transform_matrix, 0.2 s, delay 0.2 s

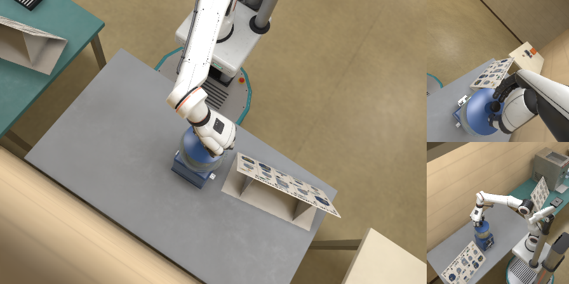R 535 248 1166, 5 -17 -98, -22 96 -17, 43, tips 21 34 177, 34 98 178, 9 99 178, -14 57 94, -30 55 84. Base. Camera 898 313 2263, -31 -3 -95, -52 84 14
matrix: -0.973 -0.224 0.051 0.535 -0.229 0.959 -0.167 0.248 -0.011 -0.175 -0.985 1.166; gripper: 0.043; thumb: 0.021 0.034 0.177; index: 0.034 0.098 0.178; middle: 0.009 0.099 0.178; ring: -0.014 0.057 0.094; little: -0.030 0.055 0.084
base: 0.000 0.000 0.000

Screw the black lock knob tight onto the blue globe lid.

matrix: -0.605 -0.785 0.132 0.534 -0.796 0.596 -0.103 0.249 0.002 -0.167 -0.986 1.167; index: 0.034 0.099 0.178; ring: -0.014 0.057 0.093; little: -0.030 0.055 0.085
